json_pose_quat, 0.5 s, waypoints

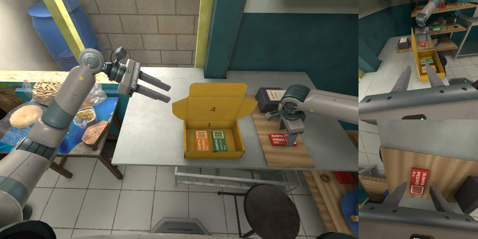R 538 -465 53, 0 -34 -94, 100 1 0, 79. L 582 64 258, 4 -85 -53, -100 -4 0, 50. Base. Head 2 53. Camera 130 1 703, 60 2 -80, 3 -100 0
{"right": {"position": [0.538, -0.465, 0.053], "rotation": [0.124, 0.692, 0.700, -0.123], "gripper": 0.079}, "left": {"position": [0.582, 0.064, 0.258], "rotation": [0.335, 0.633, -0.605, 0.348], "gripper": 0.050}, "base": [0.000, 0.000, 0.000], "head": [0.033, 0.927]}

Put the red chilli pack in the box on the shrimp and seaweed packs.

{"right": {"position": [0.538, -0.465, 0.030], "gripper": 0.071}, "head": [0.035, 0.924]}
